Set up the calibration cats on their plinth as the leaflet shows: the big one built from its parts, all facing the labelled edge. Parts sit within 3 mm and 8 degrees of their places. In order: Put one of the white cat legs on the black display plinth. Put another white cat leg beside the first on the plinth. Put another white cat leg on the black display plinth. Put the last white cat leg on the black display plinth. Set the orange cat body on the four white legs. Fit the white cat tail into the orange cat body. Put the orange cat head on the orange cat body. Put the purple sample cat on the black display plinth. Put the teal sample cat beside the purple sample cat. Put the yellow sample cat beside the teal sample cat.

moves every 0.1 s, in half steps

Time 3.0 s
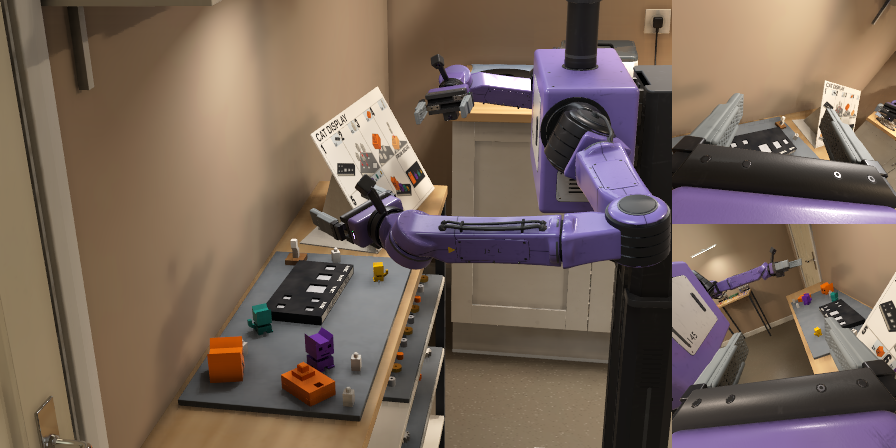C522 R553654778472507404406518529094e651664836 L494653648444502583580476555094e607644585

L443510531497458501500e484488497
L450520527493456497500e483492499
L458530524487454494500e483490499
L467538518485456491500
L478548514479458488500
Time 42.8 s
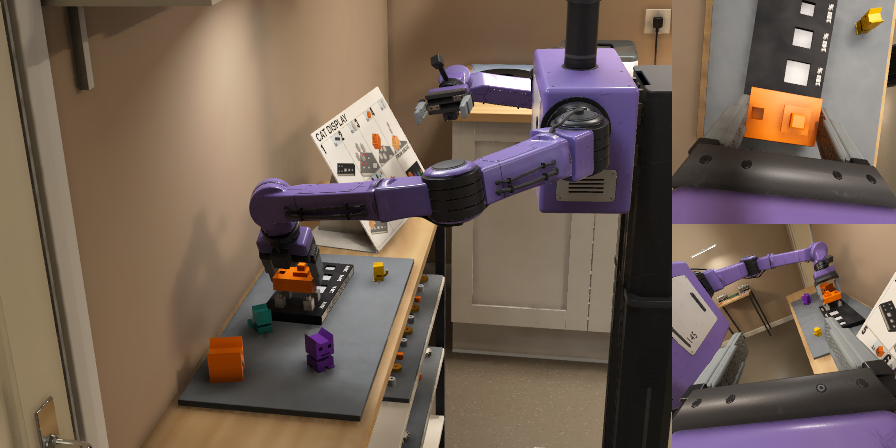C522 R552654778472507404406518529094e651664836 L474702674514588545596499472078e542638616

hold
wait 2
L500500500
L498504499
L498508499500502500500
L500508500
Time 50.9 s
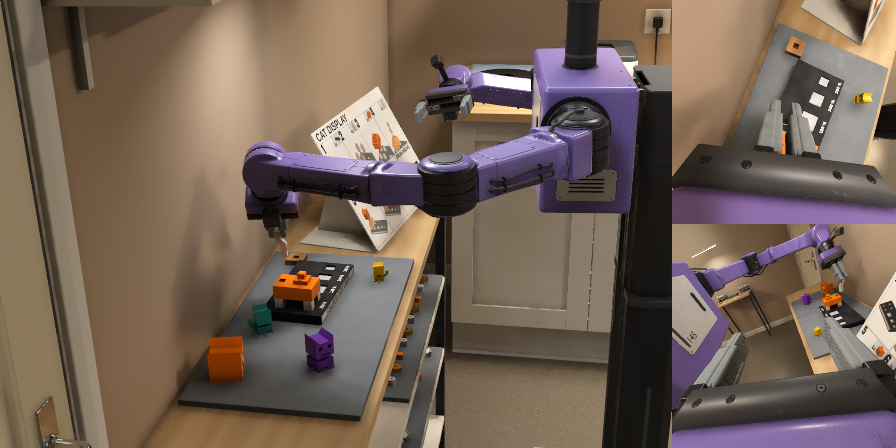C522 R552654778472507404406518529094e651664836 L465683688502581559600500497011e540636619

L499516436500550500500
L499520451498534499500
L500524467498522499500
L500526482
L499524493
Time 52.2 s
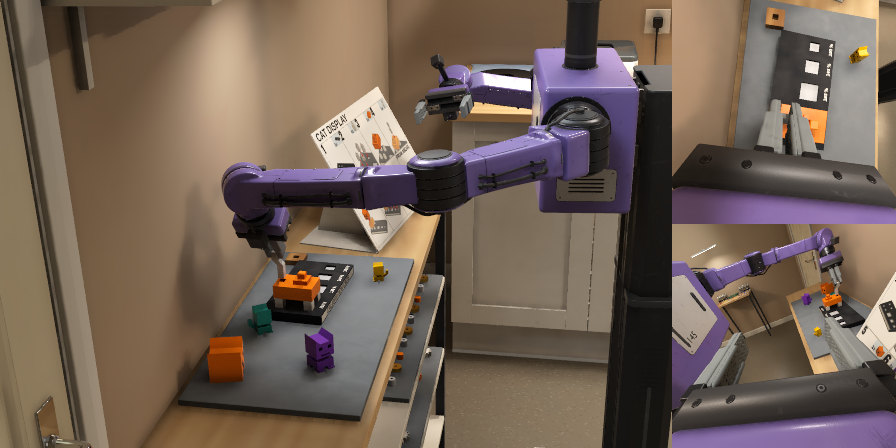C522 R552654778472507404406518529094e651664836 L464689678517581557596500472011e536637625

L500508500
L500508500
L500510500
L500512500
L500512500
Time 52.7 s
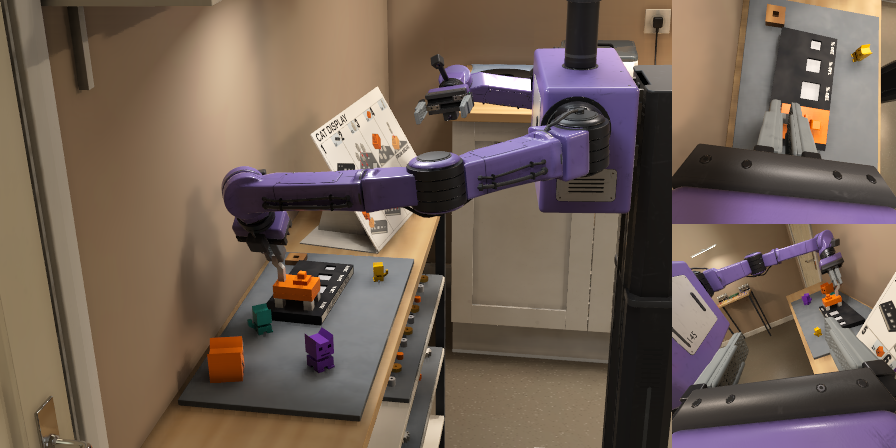C522 R552654778472507404406518529094e651664836 L464691678517581557596500472011e536638626

L500512500
L500510500
L501510498
hold
hold
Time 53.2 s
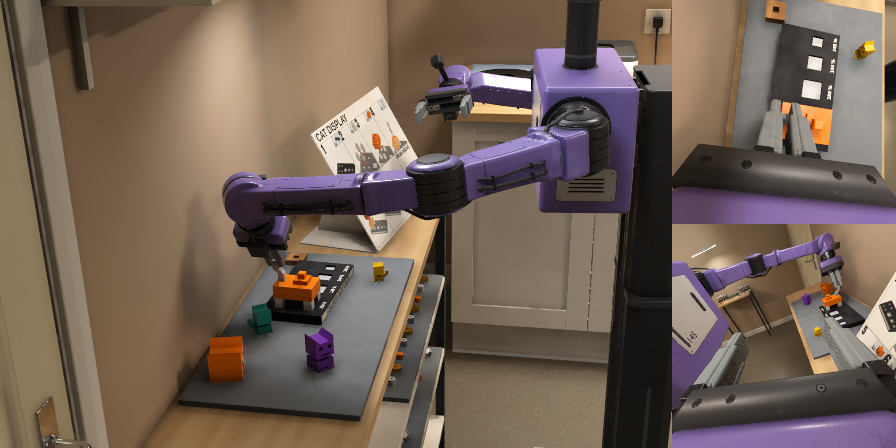C522 R552654778472507404406518529094e651664836 L464693678517581557596500472011e536639626

L500500500
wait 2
L500500500500498500510
L500500500500498500509
hold
L500500500
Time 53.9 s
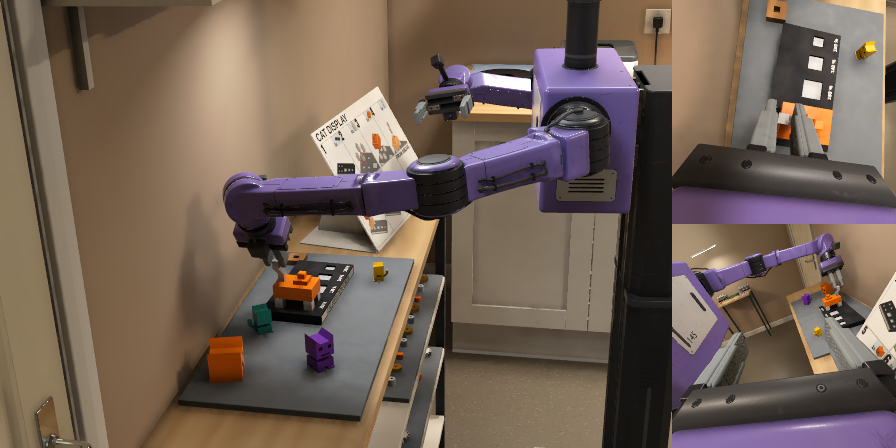C522 R552654778472507404406518529094e651664836 L464693677516581557596500472020e536639625

L498490495
L496474485
L492460470500492500500
L489458453500478500500
L488466441500460500509
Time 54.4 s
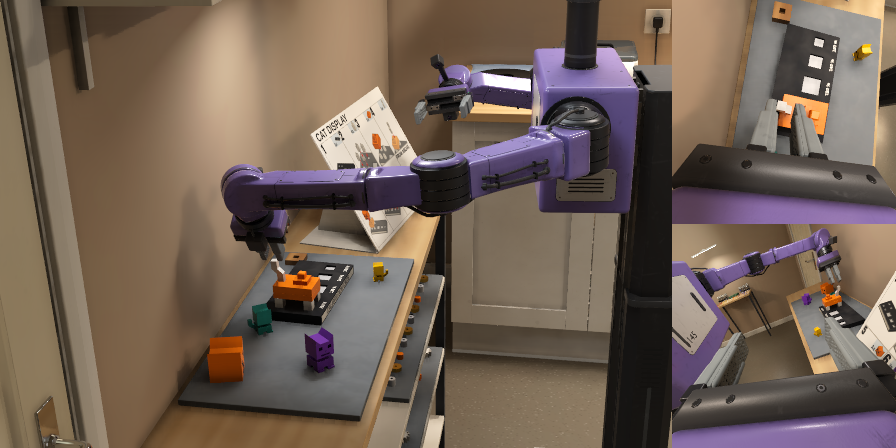C522 R552654778472507404406518529094e651664836 L463687672512581558598500480022e537636623

L487476434500444500500
L486484431500434500512
L485490429500430500500
L486494427502430501513
L485498424500428500500
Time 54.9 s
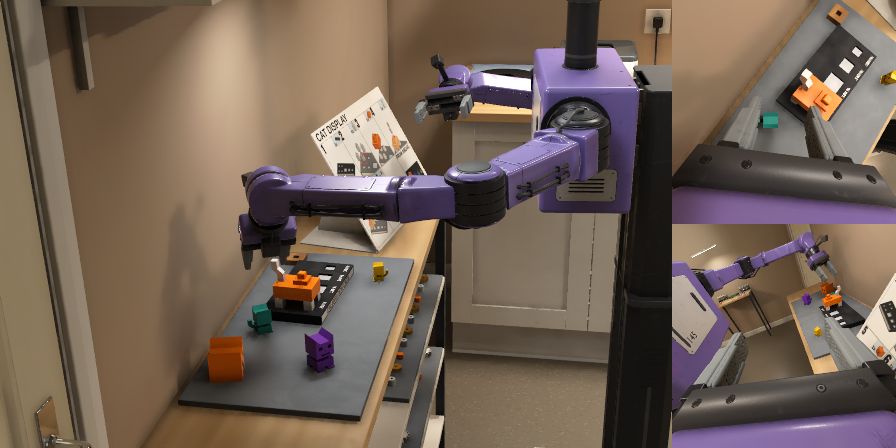C522 R552654778472507404406518529094e651664836 L460684657483581557596500529055e549636607

L486502422500428500512
L484502422500428500500
L485506420502428501508
L483510419500428500500
L482514421500428500500
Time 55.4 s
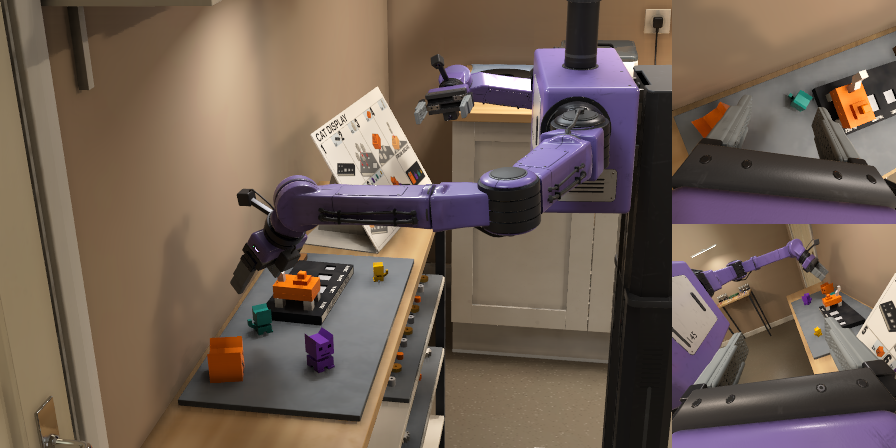C522 R553654778472507404406518529094e651664836 L456686639456581539567500575075e561635597

L481518423500428500500
L480522424500428500500
L480526426500428500500e509506495
L477530432499432502500e499512502
L477538441499436502500
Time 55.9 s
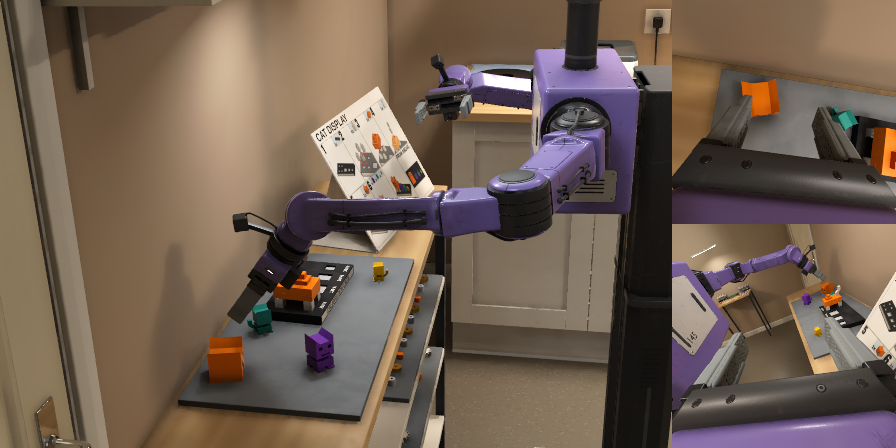C522 R553654778472507404406518529094e651665836 L452691623442581512520500598075e564636594

L476544453499446502500
L473546467500460500500
L478538481498476499500
L488524492
L496510498
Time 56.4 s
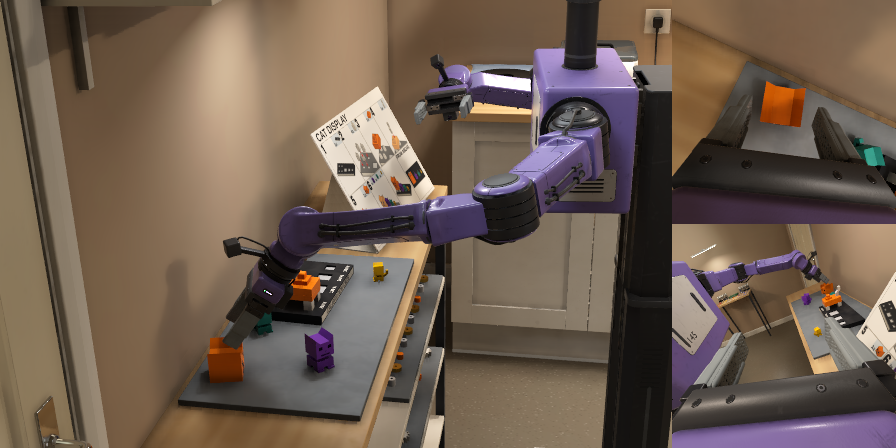C522 R552654778472507404406518529094e651664836 L447699617441581498496500600075e560638597

L500500500500500500500
hold
hold
hold
L489520499
L478540499
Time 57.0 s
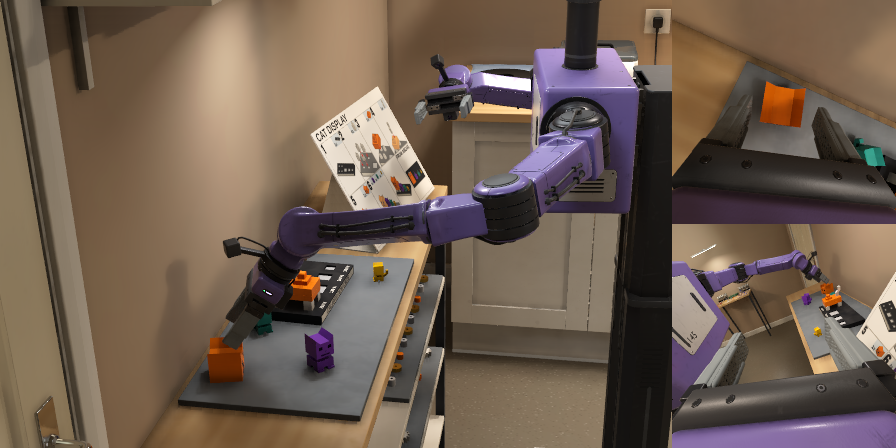C522 R552654778472507404406518529094e651664836 L447699617441581498496500600075e559639598

L471552500
L473546501500500500491
L482528500
L494514499
hold
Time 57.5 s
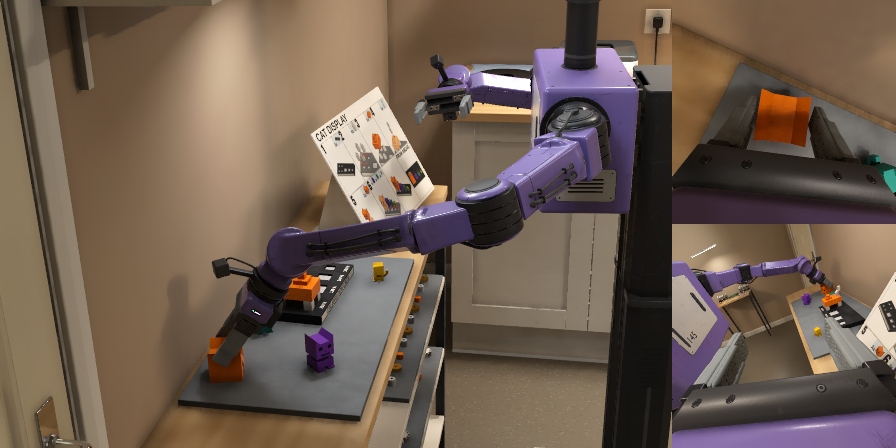C522 R552654778472507404406518529094e651664836 L442708617441581498497500600066e554642602

hold
hold
L498500499500500500479
hold
L500500500
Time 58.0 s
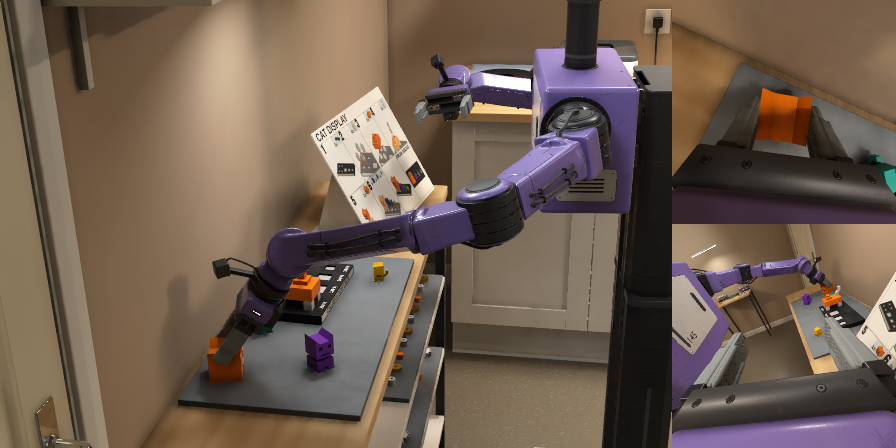C522 R552654778472507404406518529094e651664836 L442708617441581498496500600056e554642602

hold
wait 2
L500478500
L503452504
L509416518500504500500
L521394539500510500500
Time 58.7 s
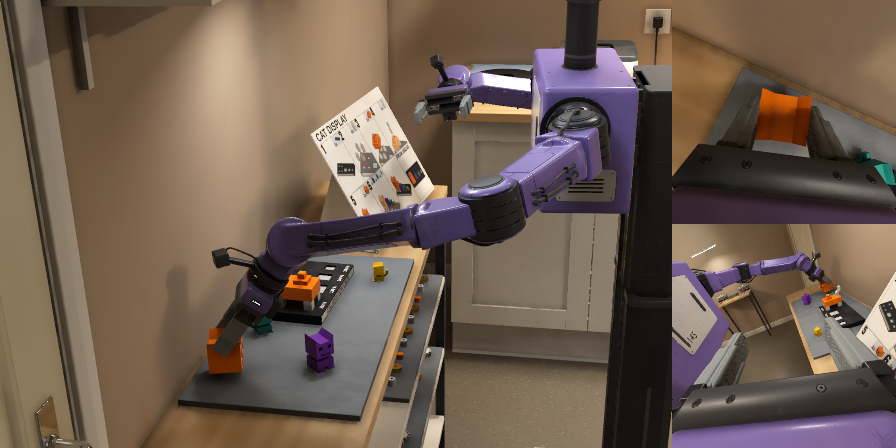C522 R552654778472507404406518529094e651664836 L442703617441581498496500600056e556639601

L537388566500516500500
L552396591500520500500
L563416610500522500500
L571434622501522498500
L574454630501522498500e511492492
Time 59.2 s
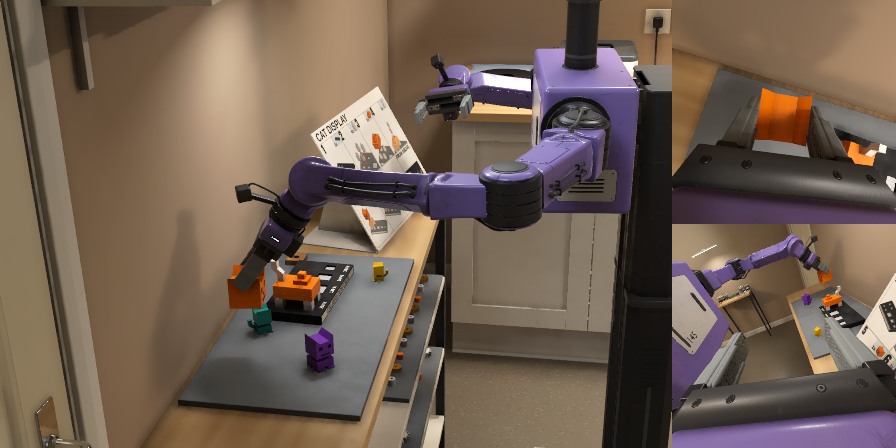C522 R552654778472507404406518529094e651664836 L454680637441580506511501599056e561633596

L576470633501520498500e504498497
L579486637501522498500
L578498634501520498500
L568510618500518500500
L553522594500514500500
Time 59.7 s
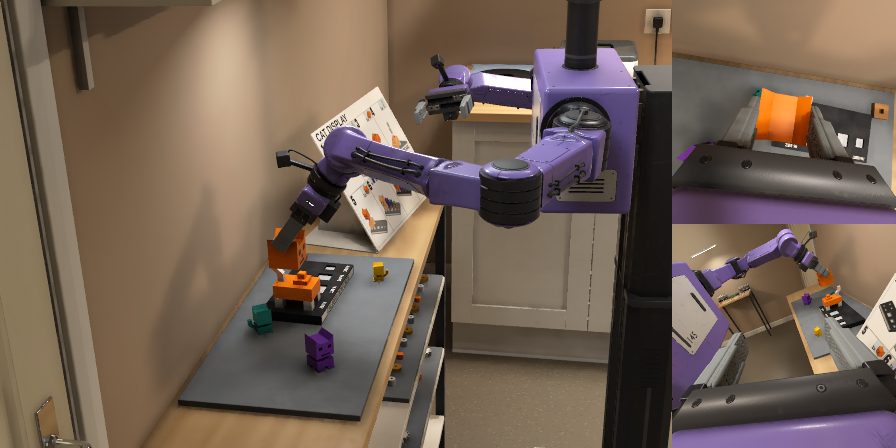C522 R552654778472507404406518529094e651664836 L469677663442581514524500597056e560632597

L533532556
L518538528
L506534507
L502526501
L500514500
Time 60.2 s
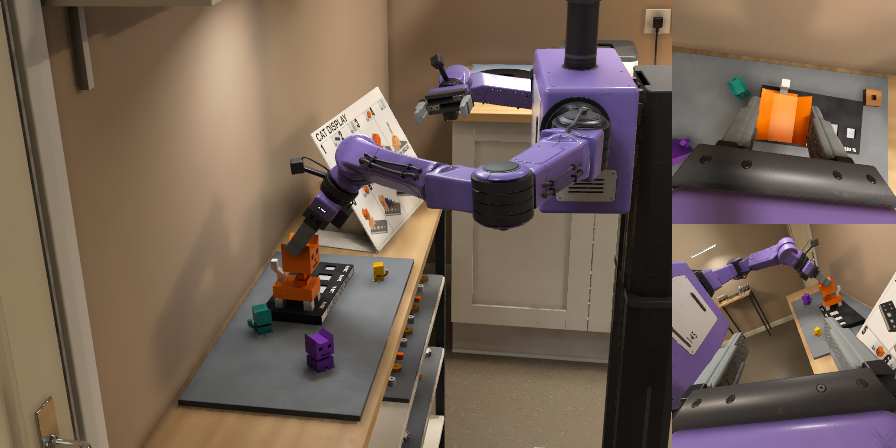C522 R552654778472507404406518529094e651664836 L474684672443581517529500596056e558633598

hold
hold
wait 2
L500502500
L502506501
L502510501
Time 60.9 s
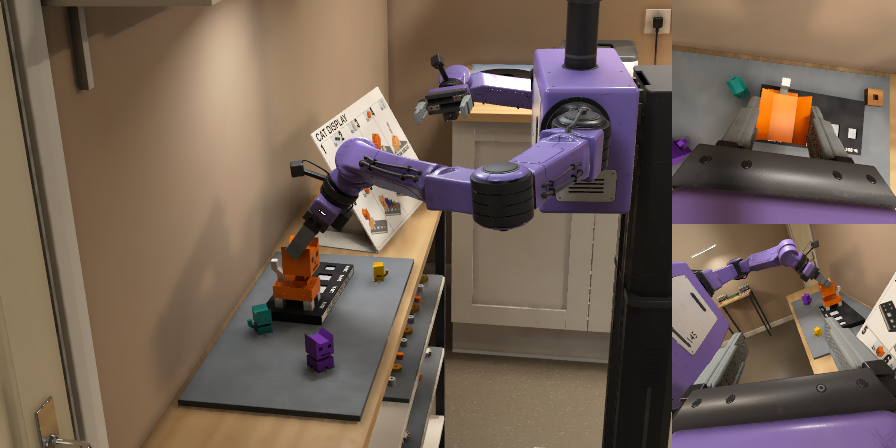C522 R552654778472507404406518529094e651664836 L474685672443581517529500596056e558634598

L502510501
L500510500
L500510500
L500510500
L500510500
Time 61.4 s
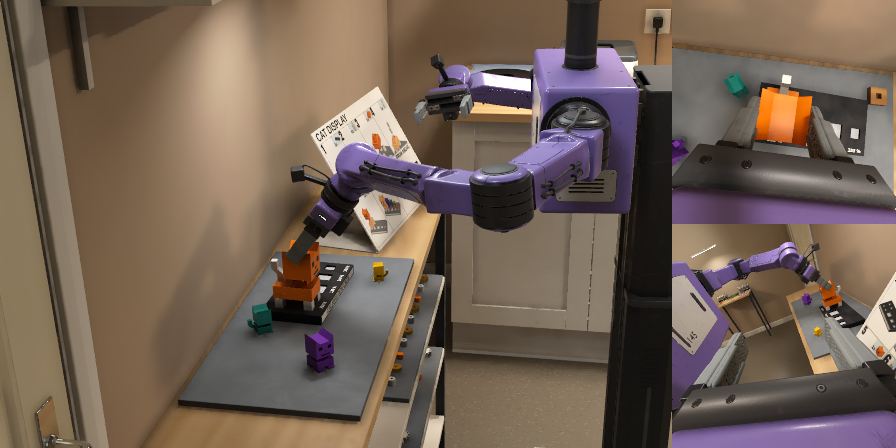C522 R552654778472507404406518529094e651664836 L474688673443581517529500596056e558634599

L500510500
L500510500
hold
L500504500
hold
hold
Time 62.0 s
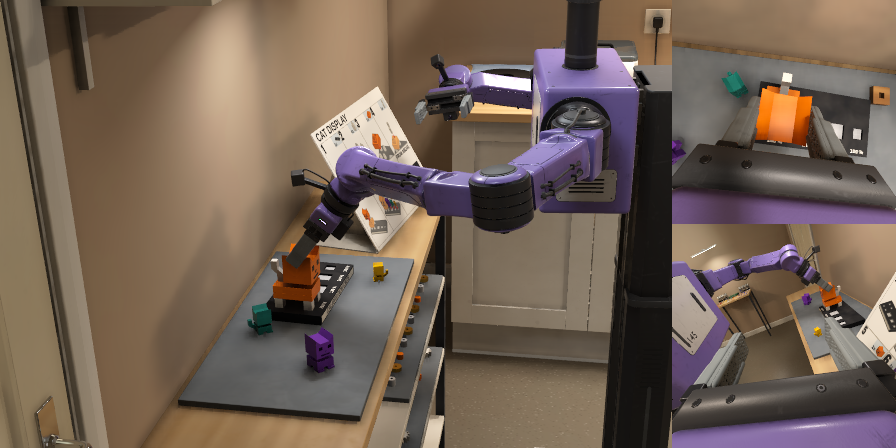C522 R552654778472507404406518529094e651664836 L474689673443581517529500596056e558635599

L500502500500500500510
L501502498500500500508
hold
hold
L505490498
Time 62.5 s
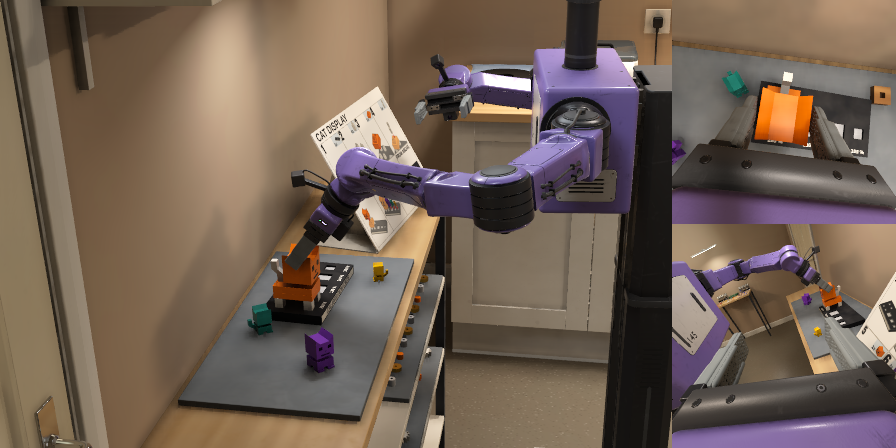C522 R552654778472507404406518529094e651664836 L474690672443581517529500596064e558635599

L514474498
L523458489
L530450479500502500500
L531454453500512500500
L530462421499524497500
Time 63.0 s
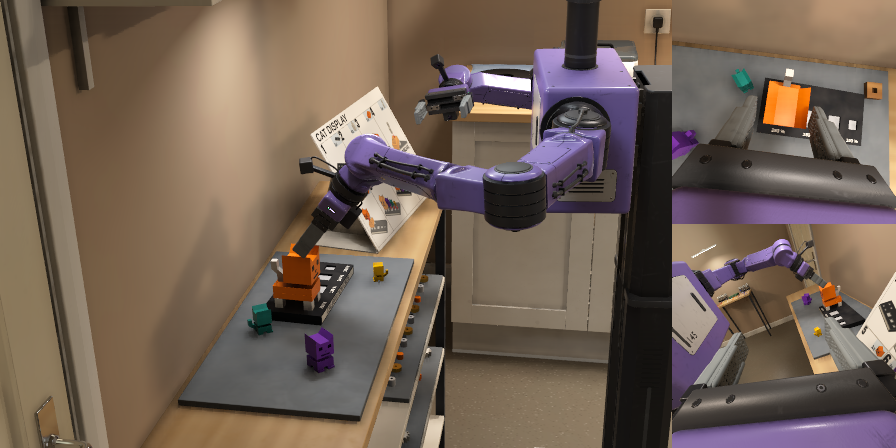C522 R552654778472507404406518529094e651664836 L479682669443580518530500595064e564633595

L530478390499536497500
L529488372499542497500
L526502364499546497490
L522510364499546497500
L517524366499548497500
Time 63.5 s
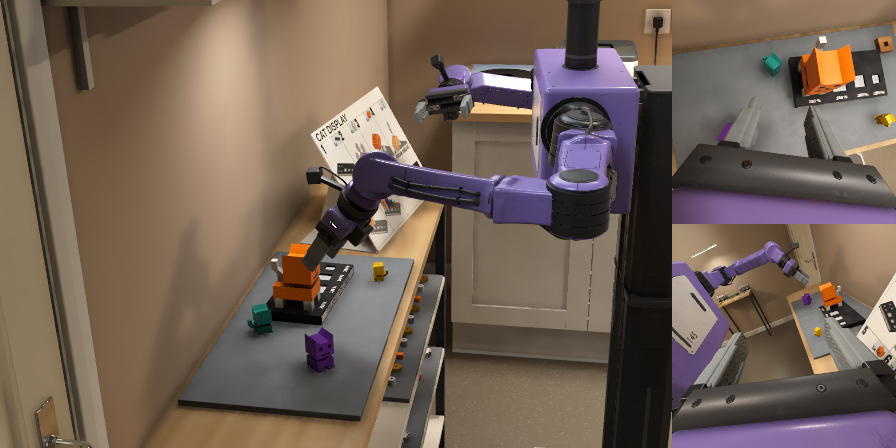C522 R553654778472507404406518529094e651664836 L485679643453582533558501582054e586634586

L513536369501548498500
L509554383499546497500
L502570408498540499500
L495576445498532499500
L491568478498520499500
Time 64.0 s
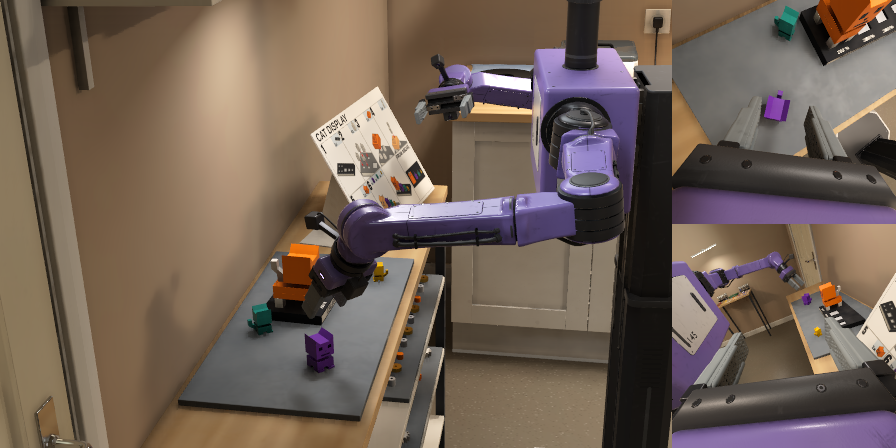C522 R553654778472507404406518529094e651664836 L487691620466582546580500559054e588635585

L490550498498510499500
L494526504
hold
hold
hold
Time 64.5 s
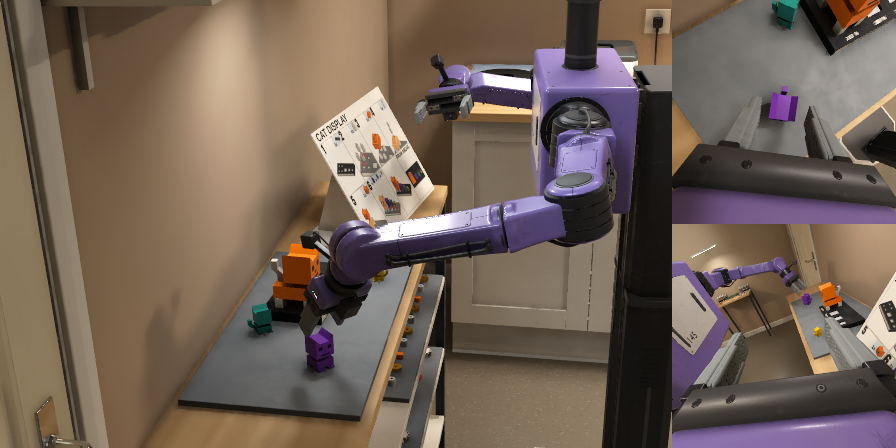C522 R553654778472507404406518529094e651664836 L486698619469583547583500556054e585635586

hold
L496516509
L492532516
L489540519
L491536515500498500491
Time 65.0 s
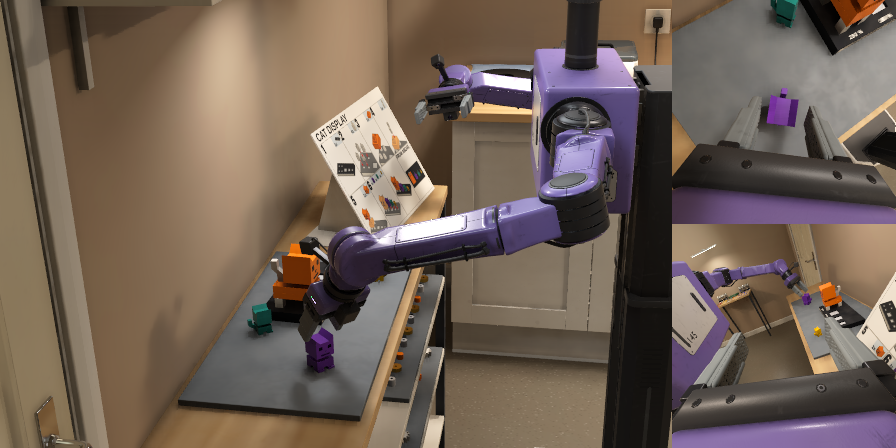C522 R553654778472507404406518529094e651664836 L485702621469583547583500556054e582635587

L493522510
L497512505
hold
hold
hold
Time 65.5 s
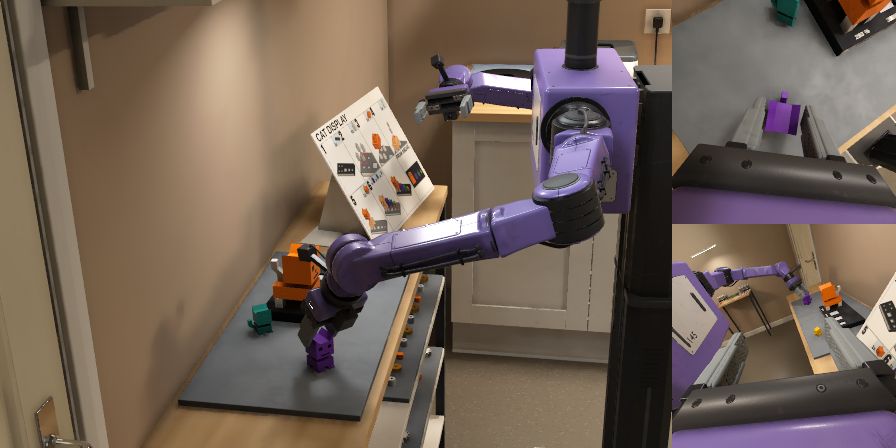C522 R553654778472507404406518529094e651664836 L484705623468583546583500556045e581636587

L500500500500500500479
hold
hold
hold
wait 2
L500478500
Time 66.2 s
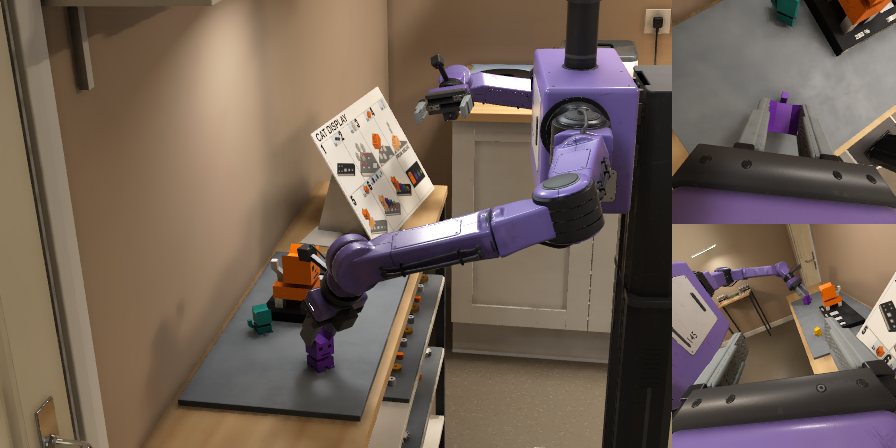C522 R552654778472507404406518529094e651664836 L484705623468583546583500556036e581636587

L499450502
L498410508500494500500
L498382519500488500500
L496362536500480500500
L497360554500474500500
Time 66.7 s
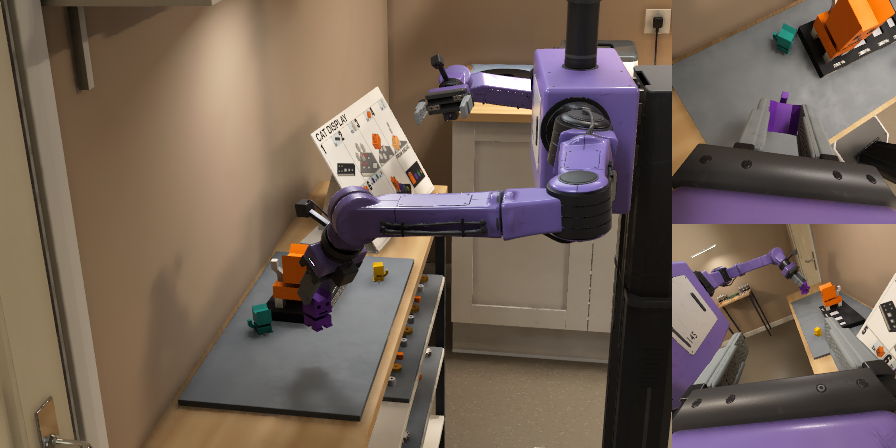C522 R553654778472507404406518529094e651664836 L483683627465583544578500563036e585634586

L495370577500470500500
L493384599500466500500
L491404617500466500500
Re500500500 L491422631500466500500e440484520
L493448641502466501500
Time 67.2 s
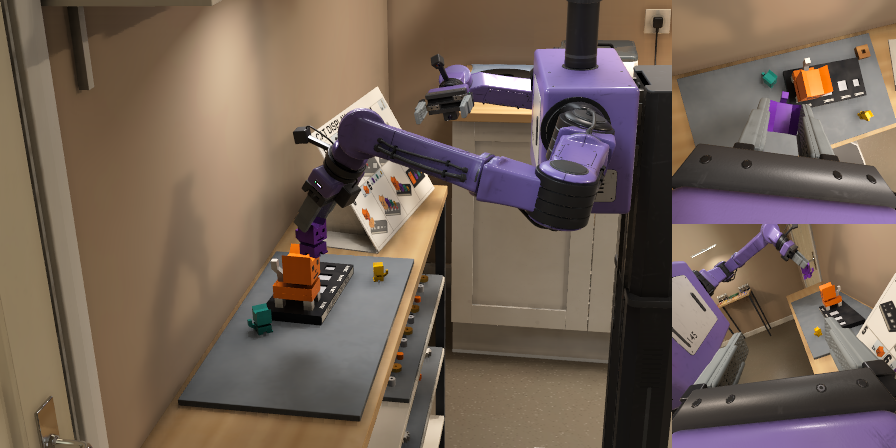C522 R553654778472507404406518529094e651664836 L482661647456583534561501579036e579630588

L494472648502466501500
L494498650502464501500
L493520647500464500500
L494556634500464500500
L495586613502468501500
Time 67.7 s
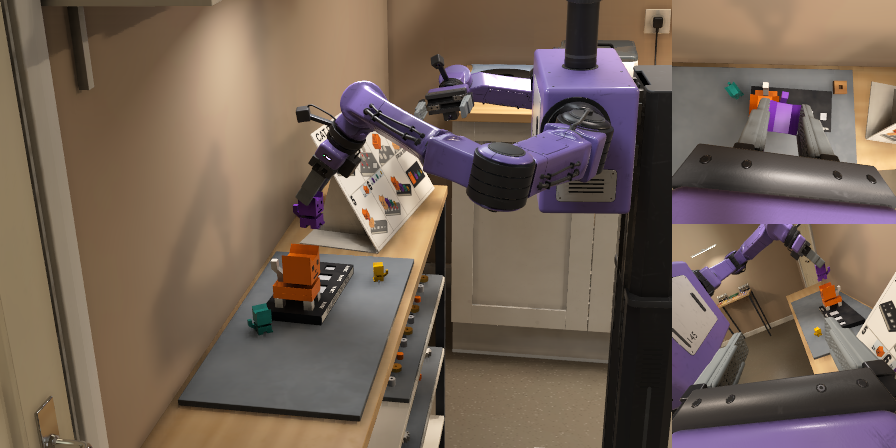C522 R552654778472507404406518529094e651664836 L480663681448583520536500593036e558626599

L497620576502478501500
Re500500500 L499638539502488501500e466546530
L500636513e482550514
Re501504498 L502618501500498500500e493548506
L502590496
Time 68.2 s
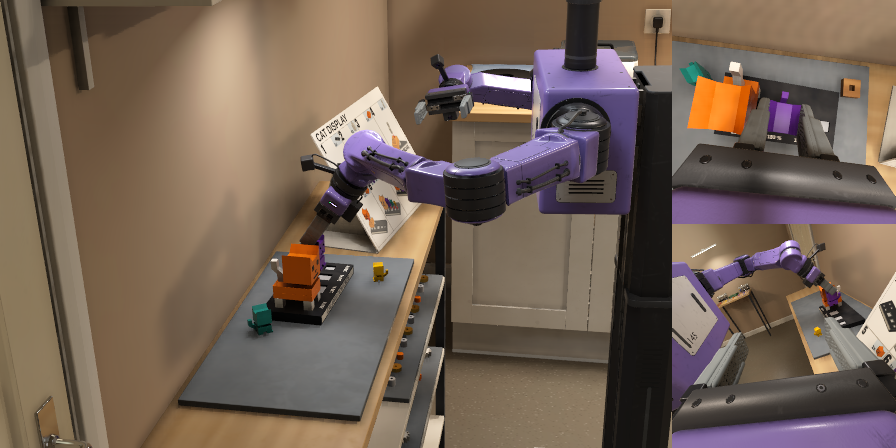C522 R552654778472507404406518529094e651665836 L480690689446583516528500596036e549634607

L502564496
L501542498
L501528498
L501516498
hold
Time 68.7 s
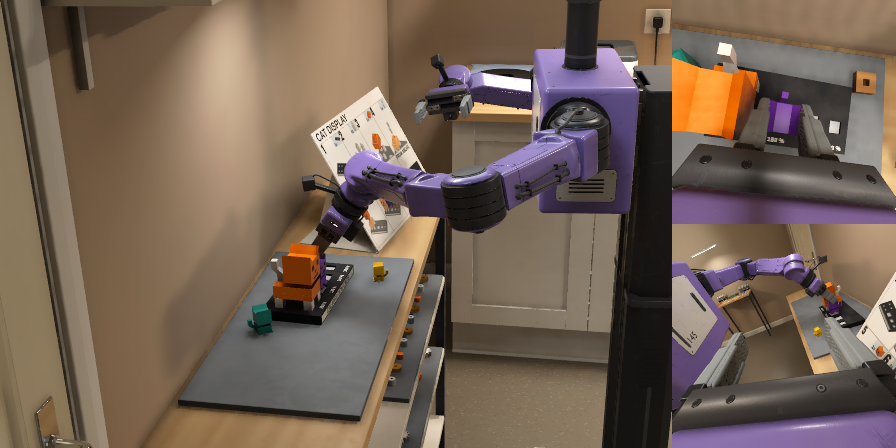C522 R552654778472507404406518529094e651665836 L480698689446583516528500596036e549638607

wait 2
L500500500
L500502500
L500506500500498500500
L500508500
L500508500
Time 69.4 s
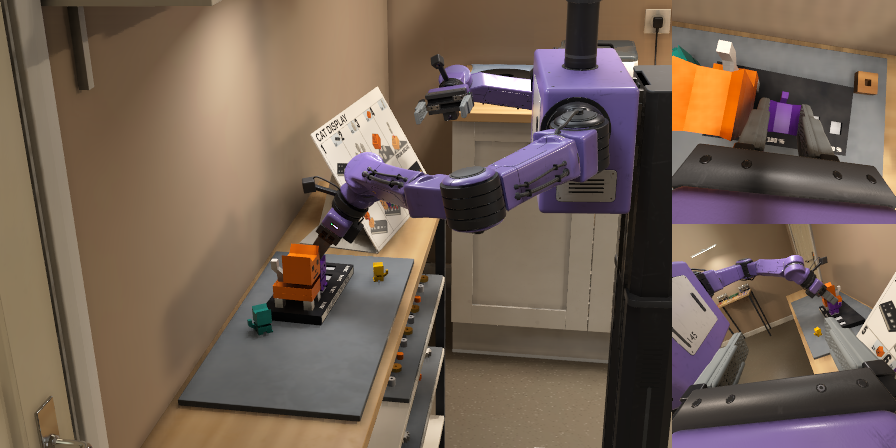C522 R552654778472507404406518529094e651665836 L480699689446583515528500596036e548638607

L500510500
L500512500
hold
hold
hold
L500502500500500500510
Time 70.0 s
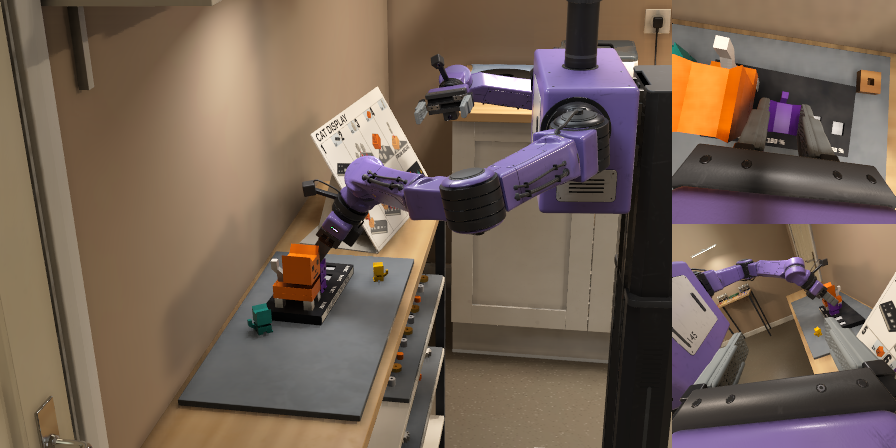C522 R553654778472507404406518529094e651665836 L480701689446583515527500596036e548639608

L500502500500500500506
hold
hold
L505488498
L515472496
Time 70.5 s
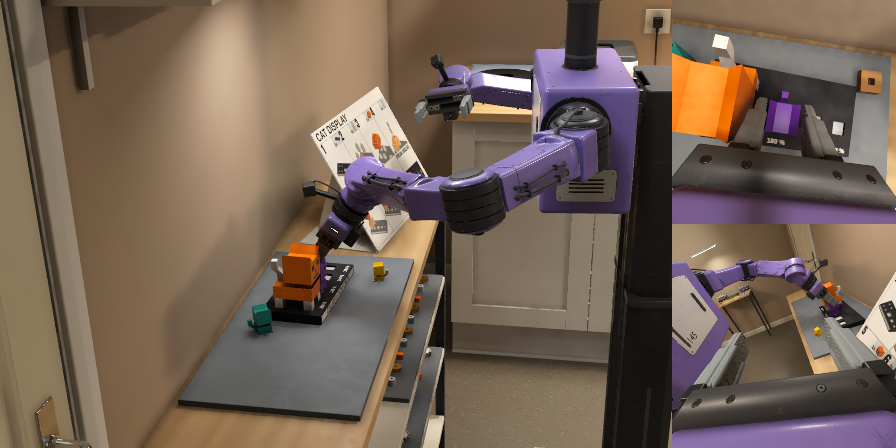C522 R552654778472507404406518529094e651665836 L480701689446583515527500596042e548639608

L528444491
L542418487
L545400479500504500500
L537400469499510497500
L511414448499524497500
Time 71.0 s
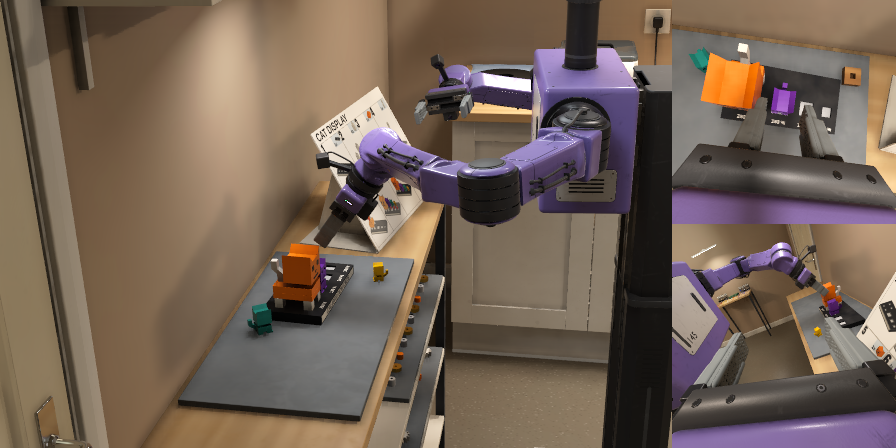C522 R552654778472507404406518529094e651665836 L487686686446582516529500596042e555633601

L480434424498540495500
L450456404498554495504
L433478393496558494500
L420502394496560494500
L415522400496560494500
